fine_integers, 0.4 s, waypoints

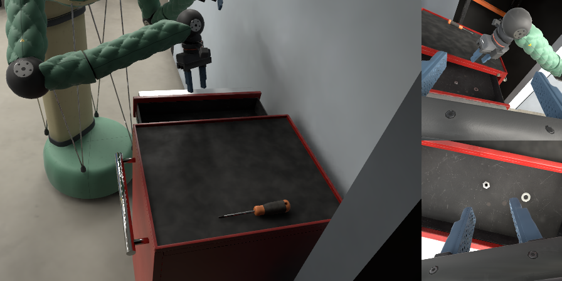R 735 -194 1047, 32 -12 -94, -36 -93 0, 45. L 578 89 1214, 53 -84 -7, -81 -53 26, 110. Camera 1215 -1140 1768, -28 69 -67, 86 49 14
73546,-19352,104677,29846,-5508,5235,4549,57764,8924,121420,17202,-6768,13856,11000

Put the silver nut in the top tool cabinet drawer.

71434,-19578,106817,30000,-5000,5293,4549,57826,8967,121399,17198,-6773,13855,11000
